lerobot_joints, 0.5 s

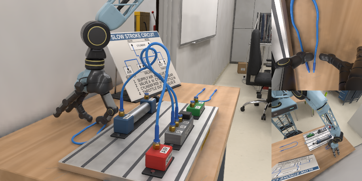R joints -16 67 5 70 -9 41 39, 855 262 6, 5 -1 -100, 96 -26 5, 14, tips 0 -20 158, 30 124 157, 0 17 160, -30 124 158. Torso joints 647. Base. Camera 604 1073 319, 13 -96 -24, -99 -14 0
{"j1.pos": -16.2, "j2.pos": 67.2, "j3.pos": 4.5, "j4.pos": 69.6, "j5.pos": -8.9, "j6.pos": 40.8, "j7.pos": 39.5, "grip.pos": 9, "thumb_x.pos": 0.0, "thumb_y.pos": -20.3, "thumb_z.pos": 157.6, "index_x.pos": 30.3, "index_y.pos": 124.1, "index_z.pos": 157.1, "middle_x.pos": 0.0, "middle_y.pos": 17.0, "middle_z.pos": 159.8, "ring_x.pos": -30.3, "ring_y.pos": 123.6, "ring_z.pos": 158.1, "t1.pos": 647.4, "forward.pos": 0.0, "left.pos": 0.0, "turn_left.pos": 0.0}

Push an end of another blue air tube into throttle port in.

{"j1.pos": -16.3, "j2.pos": 67.5, "j3.pos": 4.5, "j4.pos": 69.5, "j5.pos": -8.8, "j6.pos": 40.7, "j7.pos": 39.4, "grip.pos": 10, "thumb_x.pos": 0.0, "thumb_y.pos": -20.2, "thumb_z.pos": 157.6, "index_x.pos": 30.3, "index_y.pos": 124.3, "index_z.pos": 156.8, "middle_x.pos": 0.0, "middle_y.pos": 18.5, "middle_z.pos": 160.4, "ring_x.pos": -30.3, "ring_y.pos": 126.4, "ring_z.pos": 155.1, "t1.pos": 647.2, "forward.pos": 0.0, "left.pos": 0.0, "turn_left.pos": 0.0}
